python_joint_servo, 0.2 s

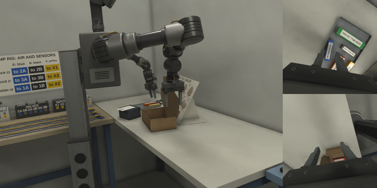R joints 101 23 -112 126 -66 -3 98, 405 -143 197, 0 7 -100, -100 -5 0, 66. L joints 84 71 -123 75 -43 0 -52, 458 663 61, 18 10 -98, 51 -86 0, 34. Torso joints 883. Base. Camera 47 -1415 540, 14 97 -21, 98 -16 -7
right.servo_j([1.761, 0.395, -1.962, 2.207, -1.146, -0.054, 1.717])
right.gripper.move(0.066)
left.servo_j([1.469, 1.235, -2.139, 1.310, -0.748, -0.001, -0.902])
left.gripper.move(0.034)
torso.move(0.883)
base.move(0.000, 0.000, 0.000)

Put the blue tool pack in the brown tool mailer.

right.servo_j([1.761, 0.395, -1.962, 2.209, -1.146, -0.054, 1.717])
left.servo_j([1.389, 1.201, -2.139, 1.259, -0.673, 0.014, -0.895])
